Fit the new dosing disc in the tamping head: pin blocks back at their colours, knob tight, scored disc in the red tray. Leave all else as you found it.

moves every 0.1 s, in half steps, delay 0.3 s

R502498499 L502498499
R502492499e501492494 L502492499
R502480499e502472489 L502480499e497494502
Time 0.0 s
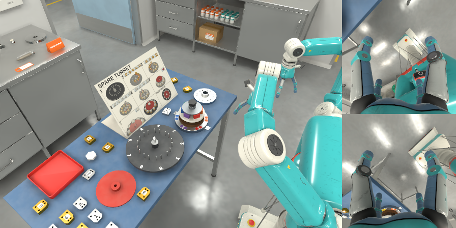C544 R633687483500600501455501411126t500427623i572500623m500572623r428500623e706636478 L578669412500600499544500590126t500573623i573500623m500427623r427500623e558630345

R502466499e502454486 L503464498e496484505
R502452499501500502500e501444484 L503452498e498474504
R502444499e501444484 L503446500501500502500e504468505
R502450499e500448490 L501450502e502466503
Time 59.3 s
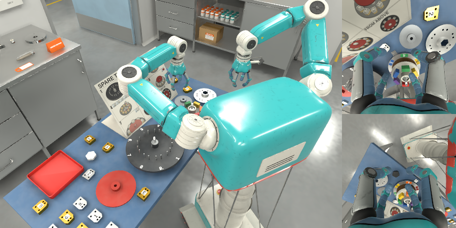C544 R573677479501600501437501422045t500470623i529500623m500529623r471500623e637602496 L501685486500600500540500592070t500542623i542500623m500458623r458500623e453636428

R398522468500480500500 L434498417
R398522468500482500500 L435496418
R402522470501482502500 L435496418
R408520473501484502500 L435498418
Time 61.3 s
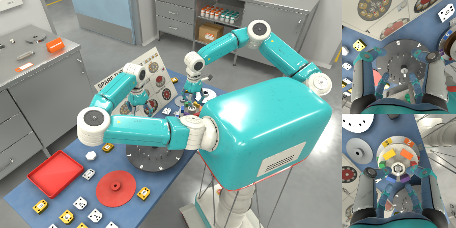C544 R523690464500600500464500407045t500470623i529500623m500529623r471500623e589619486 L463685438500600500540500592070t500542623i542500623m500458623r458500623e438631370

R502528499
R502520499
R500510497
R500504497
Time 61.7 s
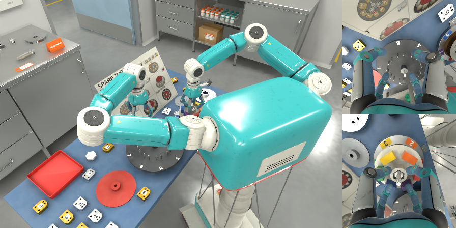C544 R523700465501600500464500407045t500470623i529500623m500529623r471500623e588624487 L463685438500600500540500592070t500542623i543500623m500458623r458500623e438631370

hold
hold
Ri501500500m500501500
Rr499500500
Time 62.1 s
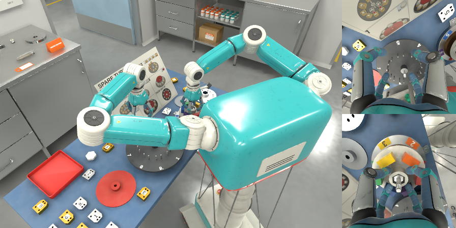C544 R523702464500600500464500407045t500470623i529500623m500529623r471500623e587625487 L463685438500600500540500592070t500542623i543500623m500458623r458500623e438631370

hold
Rm500502500
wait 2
R500500500t500505500i496500500m500496500r505500500
R498502501
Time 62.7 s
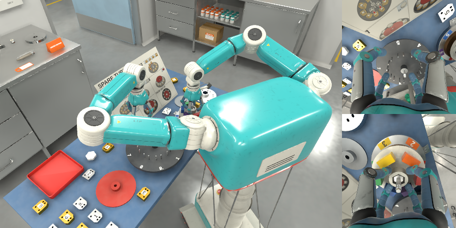C544 R523702464500600500464500407045t500470623i529500623m500529623r471500623e587625487 L463685438500600500540500592070t500542623i543500623m500458623r458500623e438631370

Rt500505500i495500500
Rt500501500i495500500m500496500r500500501
Rt500511496i485500494m500485495r515500494
Rt500521489i470500483m500471484r530500483
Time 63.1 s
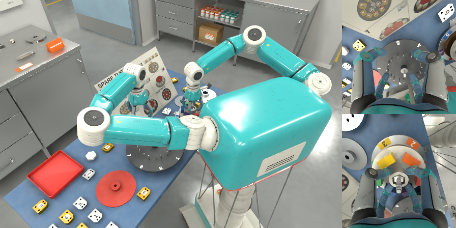C544 R522703465500600500464500407039t500474623i527500623m500526623r474500623e587625487 L463685438500600500540500592070t500542623i543500623m500458623r458500623e438631370

Rt500529482i461500472m500462473r540500472
Rt500526485i464500476m500465477r535500476
Rt500519490i472500484m500473485r528500485
R500490497r527500485
R500480497m500472485
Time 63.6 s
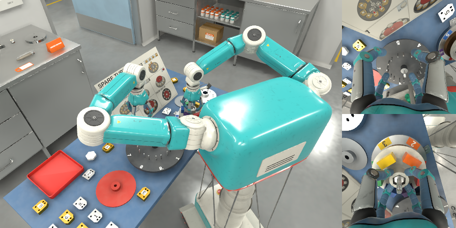C544 R522703465500600500464500407034t500477622i524500622m500524622r477500622e587626487 L463685438500600500540500592070t500542623i542500623m500458623r458500623e438631370

R500464497t500521489i470500482m500470483r529500483
R500440497t500523488i466500479m500467480r533500480
R500418497t500526485i463500475m500464476r536500476
R502406499t500527484i462500473m500463474r537500474 L507496500
R507408502 L515498504
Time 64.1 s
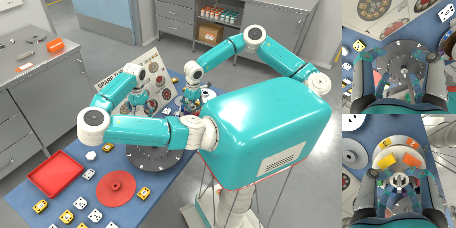C544 R523699465501600500464500407035t500476622i525500623m500524622r477500622e588622486 L463685438500600500540500592070t500542623i543500623m500458623r458500623e438631370

R522426506500498500500 L535500514
R540450511500496500500 L557500523
R566470519500496500500 L578502532e496502572
R585486525500496500500 L590502536e500502589
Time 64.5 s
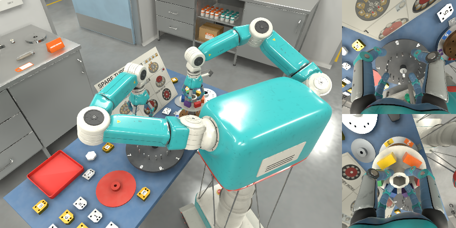C544 R524680465500600500464500407034t500477622i524500622m500524622r477500622e593613485 L465685439500600500540500592070t500542623i543500623m500458623r458500623e438632373

R599492527500494500500 L597502538
R603494529500492500500 L597502538
R604496528500492500500 L597504538
R605496525499494498500 L594504538
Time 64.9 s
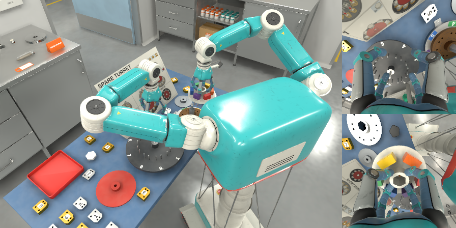C544 R539676470500600500468500405034t500477622i524500622m500524622r477500622e609609493 L482686446500600500540500592070t500542623i543500623m500458623r458500623e438633392

R605494522499494498500 L596502536
R603494519500494500500 L593502536
R603494516500494500500 L586502534e554498584
R604494513502492499500 L574504527e548496566
